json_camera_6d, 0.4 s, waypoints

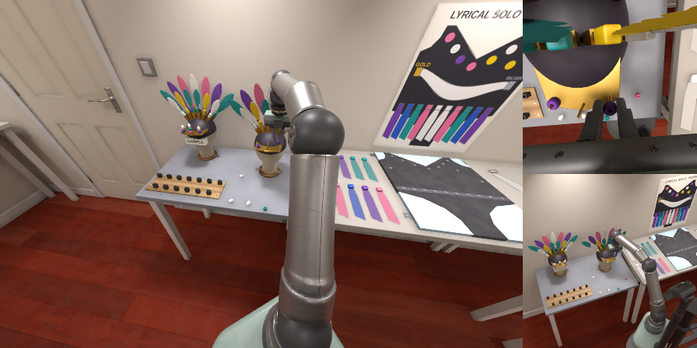R 70 -139 735, 0 77 64, 99 10 -13, 17. Base. Head -27 40. Camera 612, 0 -77 -64
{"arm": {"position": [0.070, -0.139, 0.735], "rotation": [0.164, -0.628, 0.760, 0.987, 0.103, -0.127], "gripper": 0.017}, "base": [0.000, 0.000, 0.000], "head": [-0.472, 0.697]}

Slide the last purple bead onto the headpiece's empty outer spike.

{"arm": {"position": [0.070, -0.131, 0.742], "rotation": [0.164, -0.629, 0.760, 0.986, 0.103, -0.127], "gripper": 0.000}, "base": [0.000, 0.000, 0.000], "head": [-0.472, 0.697]}
